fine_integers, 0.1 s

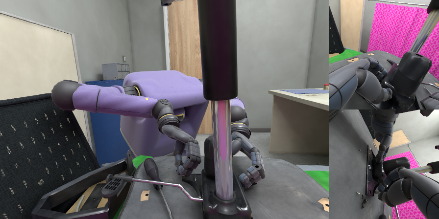R 657 -321 767, 36 -49 -79, 93 18 31, 0, tips 17 35 105, 26 50 106, 7 50 106. L 745 -245 768, 0 -83 -56, -100 0 0, 35, tips 16 -22 105, 26 -73 106, 7 -73 106. Camera 951 -565 1001, -81 55 -21, 58 82 -6
65733,-32096,76702,16834,18439,-1676,0,1693,3531,10507,2632,5041,10618,718,5042,10618,74459,-24479,76801,16378,-16314,8591,3523,1597,-2216,10512,2632,-7298,10642,718,-7300,10642

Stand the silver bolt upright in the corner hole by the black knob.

65727,-32104,76682,16838,18435,-1680,0,1698,3644,10477,2632,4985,10579,718,5041,10584,74371,-24663,76666,16356,-16299,8543,2077,1769,-2784,10407,2632,-6977,10640,718,-7179,10640
